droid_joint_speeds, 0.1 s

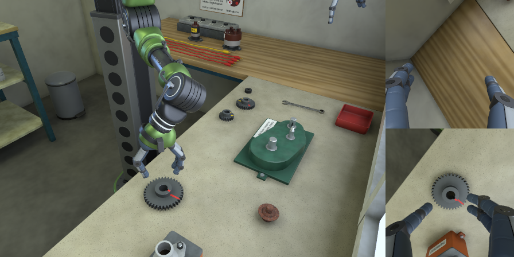R joints 47 -1 86 -40 -91 -81, 279 -534 96, 0 0 -100, 81 58 0, 63, tips 0 -41 145, 12 40 147, -12 40 147. L joints 18 51 45 10 -110 16, 743 411 316, 39 12 -91, -76 -52 -39, 126, tips 0 75 145, 12 -74 147, -12 -74 147. Torso joints 816. Base. Camera 534 -1003 629, -26 76 -60, 94 33 0

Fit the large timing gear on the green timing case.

[0.00, 0.00, 0.01, 0.00, 0.00, 0.00, 0.49, 0.000, 0.000, 0.000, 0.000, 0.000, 0.000, 0.000, 0.000, 0.000, 0.00, -0.02, 0.04, 0.00, -0.02, 0.00, 0.00, 0.000, 0.000, 0.000, 0.000, 0.000, 0.000, 0.000, 0.000, 0.000, 0.000, 0.000, 0.000, 0.00]
